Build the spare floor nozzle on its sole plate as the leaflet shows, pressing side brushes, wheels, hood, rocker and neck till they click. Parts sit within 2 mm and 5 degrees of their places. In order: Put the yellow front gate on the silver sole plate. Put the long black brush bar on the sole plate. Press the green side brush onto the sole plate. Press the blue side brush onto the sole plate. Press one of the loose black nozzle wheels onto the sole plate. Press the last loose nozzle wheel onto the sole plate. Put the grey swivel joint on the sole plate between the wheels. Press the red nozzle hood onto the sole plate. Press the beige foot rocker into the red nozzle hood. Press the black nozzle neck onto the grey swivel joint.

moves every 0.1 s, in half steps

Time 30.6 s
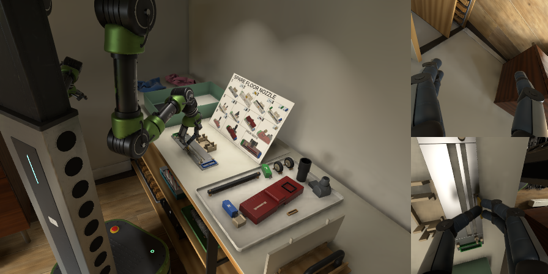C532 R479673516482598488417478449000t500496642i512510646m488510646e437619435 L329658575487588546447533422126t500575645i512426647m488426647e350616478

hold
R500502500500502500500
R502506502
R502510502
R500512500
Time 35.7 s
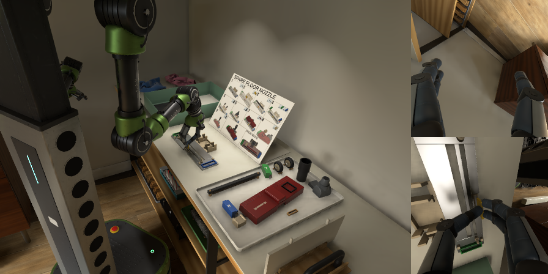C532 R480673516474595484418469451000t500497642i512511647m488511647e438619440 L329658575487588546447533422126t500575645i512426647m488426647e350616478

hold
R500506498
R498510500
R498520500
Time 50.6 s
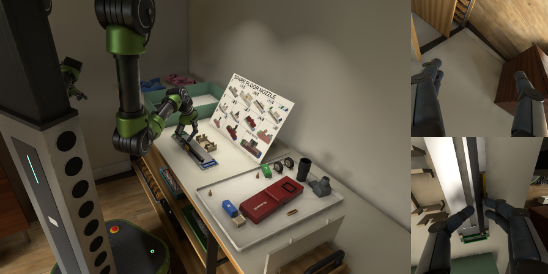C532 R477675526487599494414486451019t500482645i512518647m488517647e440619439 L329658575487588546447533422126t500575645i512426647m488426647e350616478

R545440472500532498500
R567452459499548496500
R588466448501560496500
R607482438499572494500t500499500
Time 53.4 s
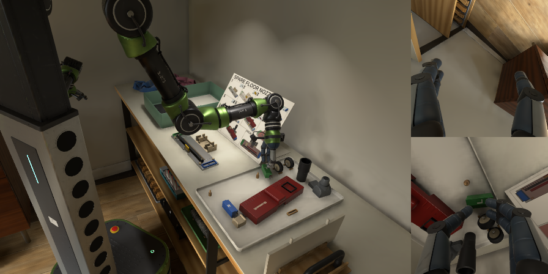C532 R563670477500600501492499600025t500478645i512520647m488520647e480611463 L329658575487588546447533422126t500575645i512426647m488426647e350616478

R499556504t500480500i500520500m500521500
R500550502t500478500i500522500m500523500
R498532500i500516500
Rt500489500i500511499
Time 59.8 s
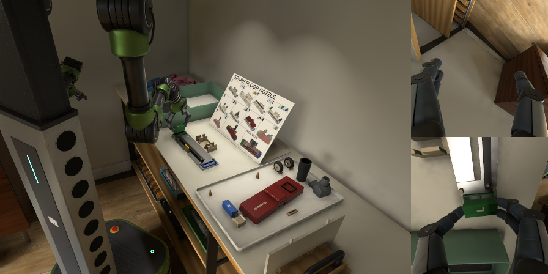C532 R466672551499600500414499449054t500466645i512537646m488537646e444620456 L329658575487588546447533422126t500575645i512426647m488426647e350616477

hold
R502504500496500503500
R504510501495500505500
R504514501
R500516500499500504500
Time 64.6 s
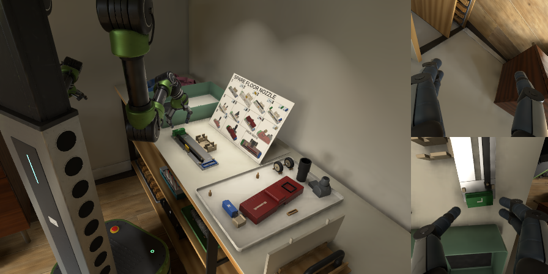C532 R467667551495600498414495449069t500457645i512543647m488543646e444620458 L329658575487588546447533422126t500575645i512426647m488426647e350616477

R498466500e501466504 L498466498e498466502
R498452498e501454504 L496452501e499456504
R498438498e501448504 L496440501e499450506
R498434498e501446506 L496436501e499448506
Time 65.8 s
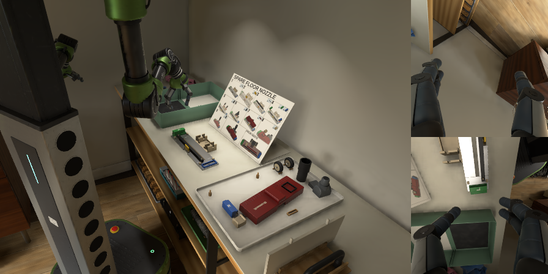C532 R467641552495600498414495449069t500457645i512543647m488543646e444596458 L329632575487588546447533422126t500575645i512426647m488426647e350592478

R498448498e501446504 L496448499e498448502
R498446498e501446504 L498448498e499448504
R498446498e501446504 L498448500e499448504
R496450501e501446504 L498452500e498448502
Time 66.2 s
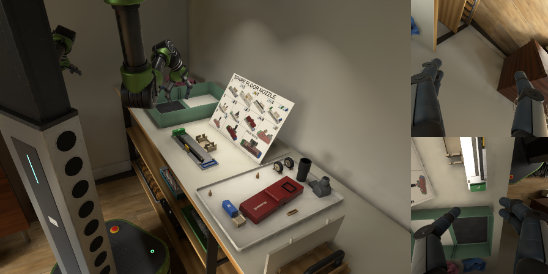C532 R467634551495600498414495449069t500457645i512543647m488543646e444587458 L329624575487588546447533422126t500575645i512426647m488426647e350583478

R496458501e501446504 L496460501e498446502
R496472501e501460504 L496474499e498460500
hold
hold
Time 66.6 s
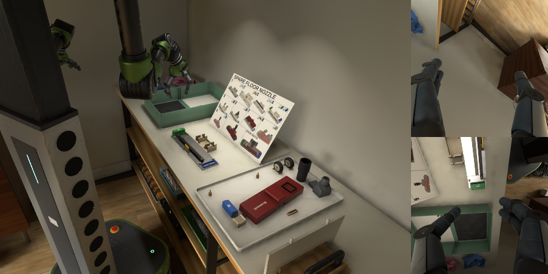C532 R467628552495600498414495449069t500457645i512543647m488543646e444580458 L329618575487588546447533422126t500575645i512426647m488426647e350576477

hold
hold
R505500495500506500500t500509500i500492500m500491500
R515504492500512500500t500512500i500488500m500488500
R532512484499522504500t500512500i500488500m500488500
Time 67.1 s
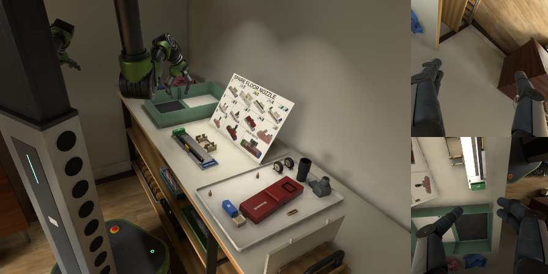C532 R468628551495600498413495451056t500463645i512537647m488537647e444580458 L329618575487588546447533422126t500575645i512426647m488426647e350576477

R549518475499534506500t500503500i500497500m500497500
R572526464499550510500t500514497i500489498m500489498
R591532452500564512500t500502500i500498500m500498500
R609540435502576514500t500513497i500489498m500489498
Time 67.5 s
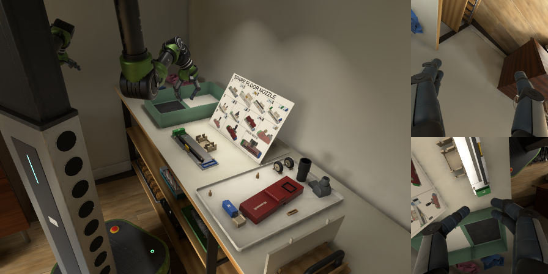C532 R479632546489599499404490474035t500475644i512527646m488527646e446580458 L329618575487588546447533422126t500575645i512426647m488426647e350576477

R619544422502586514500t500497501i500501501m500501501
R621546410502592512500t500496501m500501501
R618544402499596510500
R613544392499596510500
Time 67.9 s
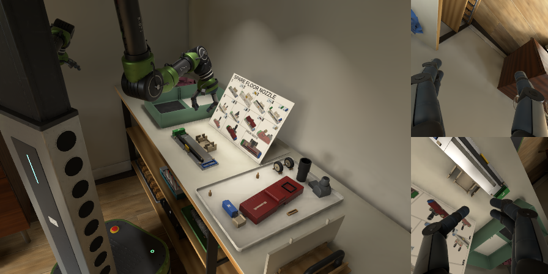C532 R496638535483598507403482516037t500473645i512527647m488527646e448580457 L329618575487588546447533422126t500575645i512426647m488426647e350576477

R606544383499596508500
R599544374499596506500
R590542367497598504500
R581542360497598504500
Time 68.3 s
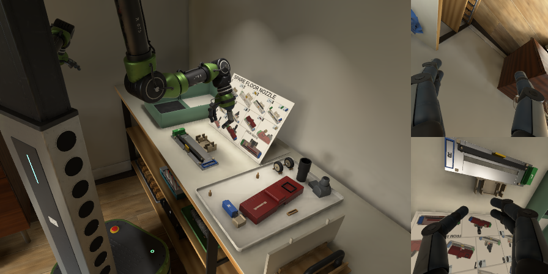C532 R516647513484597517432477569039t500471645i512528647m488527647e450580456 L329618575487588546447533422126t500575645i512426647m488426647e350576477

R570542356495598505500
R559540349494596503500
R548540344492596503500
R533540338490596503500
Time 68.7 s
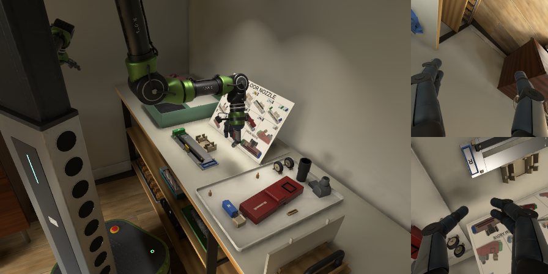C532 R527654489492597522479477595039t500471645i512528647m488527647e452580454 L329618575487588546447533422126t500575645i512426647m488426647e350576477

R523538336488598504500
R509538333486598504500
R494536333484596504500
R479536337484594504500
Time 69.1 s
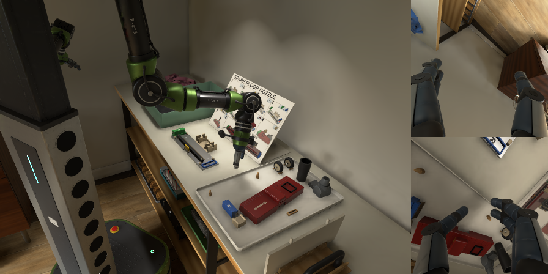C532 R530660462501598518533483593039t500471645i512528647m488527647e453579451 L329618575487588546447533422126t500575645i512426647m488426647e350576478

R467532343483590506500
R460530360485582506500
R456524379485572506500
R457518403487558506500
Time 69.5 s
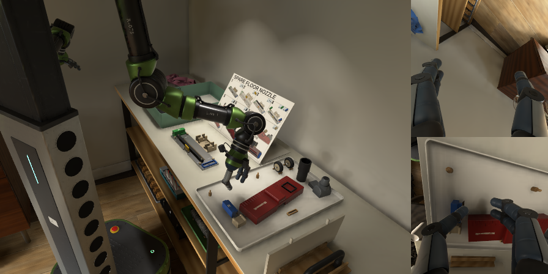C532 R525666438504600509573491567039t500471645i512528647m488527647e453579449 L329618575487588546447533422126t500575645i512426647m488426647e350576478

R462514422489546506500
R471510445491534505500
R477506465494522503500
R487502481496512503500
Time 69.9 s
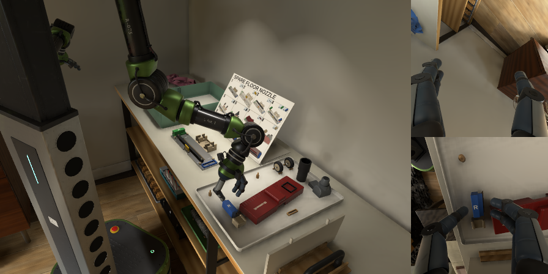C532 R520668427503600503587496549039t500471645i512528647m488527647e454579448 L329618575487588546447533422126t500575645i512426647m488426647e350576478

hold
hold
hold
R498524500500498498500
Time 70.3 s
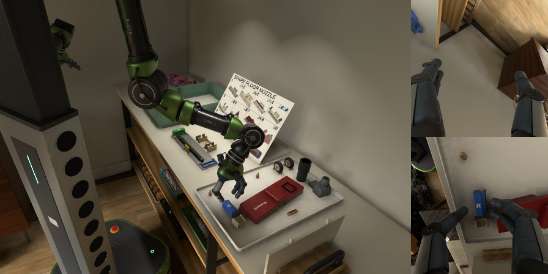C532 R519668426502600502588497548039t500471645i512528647m488527647e454579448 L329618575487588546447533422126t500575645i512426647m488426647e350576478

R500546500500496498500
R500558500
R500552500
R498534500
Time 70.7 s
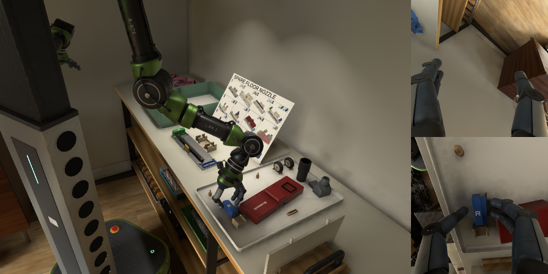C532 R520677427503600502587497549039t500471645i512528647m488527647e458579447 L329618575487588546447533422126t500575645i512426647m488426647e350576478

hold
hold
hold
hold
Rt500508500i500491500m500491500
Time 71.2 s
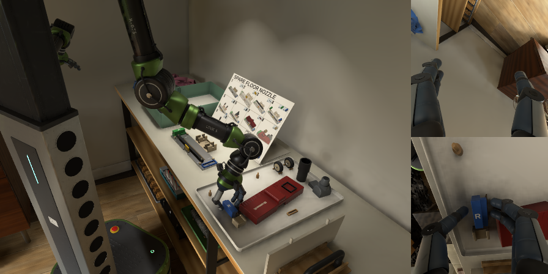C532 R519678427503600502587497549039t500471645i512528647m488527647e459579447 L329618575487588546447533422126t500575645i512426647m488426647e350576478

Rt500511500i500488500m500488500
Rt500511500i500489500m500493500
Rt500508498i500493498m500493498
Rt500518492i500486494m500485494
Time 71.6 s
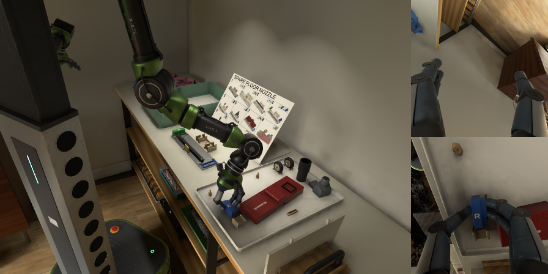C532 R519678427503600502587497549022t500480645i512519647m488519647e459579447 L329618575487588546447533422126t500575645i512426647m488426647e350576478

Rt500528485i500478490m500477490
R498496500t500525487i500479491m500478491
R496488501t500526487i500477490m500476490
R496476503t500527486i500476489m500475489
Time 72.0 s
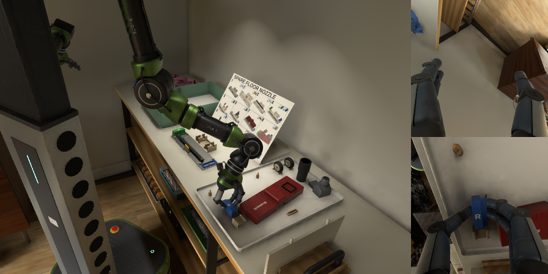C532 R519677427503600502587497549019t500482644i512519646m488519646e458579447 L329618575487588546447533422126t500575645i512426647m488426647e350576478

R495460509500504500500t500528486i500475489m500474489
R492452519500514500500
R491450536500526500500
R485460556500540500500
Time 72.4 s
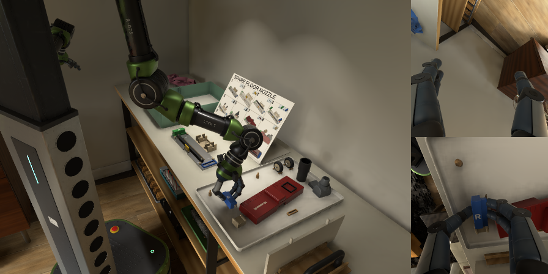C532 R519670431503600501591497541019t500482644i512519646m488519646e454579448 L329618575487588546447533422126t500575645i512426647m488426647e350576478

R482472577502554500500
R476486596502568500500
R472494611502578500500
R471496621502586500500
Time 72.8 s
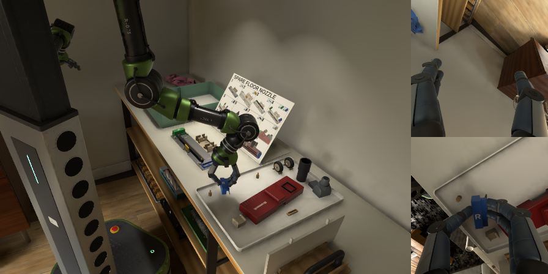C532 R516668446504600499600496504019t500482644i512519646m488519646e450580449 L329618575487588546447533422126t500575645i512426647m488426647e350576478

R470498625502590500500
R468498627502592500500
R468498627502592502500
R470498623504588501500
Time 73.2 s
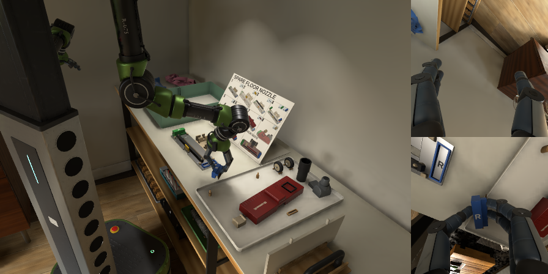C532 R511667467504600497589495455019t500482644i512519646m488519646e445580450 L329618575487588546447533422126t500575645i512426647m488426647e350576478

R473498615504582501500
R475500600504572499500
R477500586504562499500
R481502567504550499500
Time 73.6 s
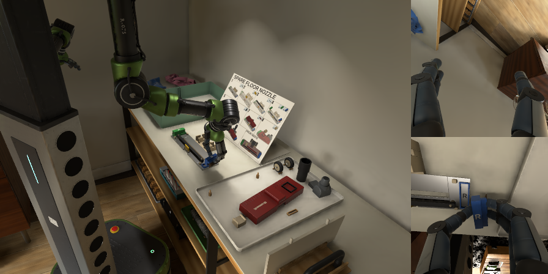C532 R507667483502600496564496424019t500482644i512519646m488519646e440580449 L329618575487588546447533422126t500575645i512426647m488426647e350576478

R486504550504538499500
R492508533502526500500
R494512519502516498500t500527487
R497514508
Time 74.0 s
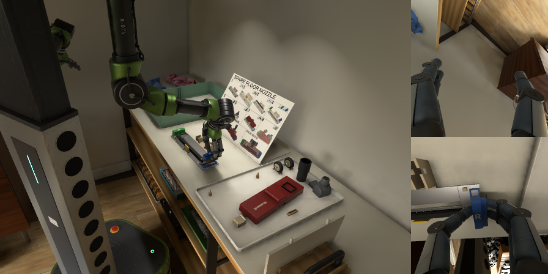C532 R506669489502600497552496415019t500482644i512518646m488518646e439580448 L329618575487588546447533422126t500575645i512426647m488426647e350576477

R497514504
R498512500
R498510500
R498508500
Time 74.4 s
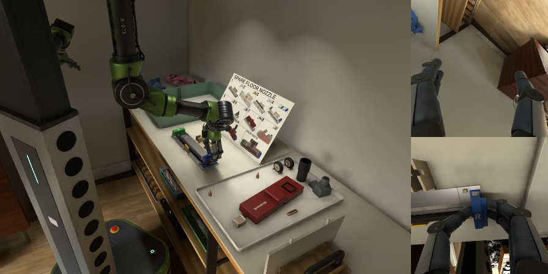C532 R506671489502600497552496414019t500482644i512518646m488518646e439580448 L329618575487588546447533422126t500575645i512426647m488426647e350576477

R498504500
hold
hold
R496504501500500502500
R496512503
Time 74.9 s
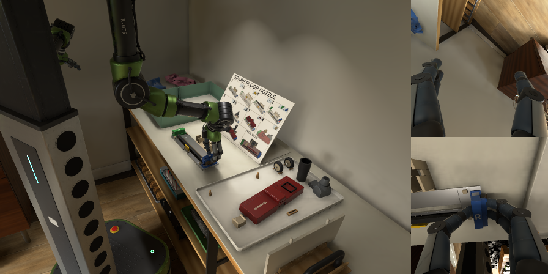C532 R506672489502600497552497414019t500482644i512518646m488518646e440580448 L329618575487588546447533422126t500575645i512426647m488426647e350576478

R496516503
R498518502
R498520500
R498522500
